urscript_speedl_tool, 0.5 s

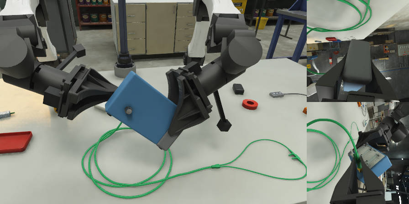R -79 227 407, 93 37 -3, 37 -93 -7, 14. L 40 282 359, -83 44 -33, 23 -28 -93, 47. Camera 1231, 1 52 85, 100 -2 0

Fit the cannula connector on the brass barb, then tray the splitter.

speedl(in_tool([0.011, -0.011, -0.047, 0.01, 0.02, 0.03]), a=5) # right
rq_move(179) # right
speedl(in_tool([0.008, -0.017, 0.000, -0.02, 0.03, -0.09]), a=5) # left
rq_move(130) # left
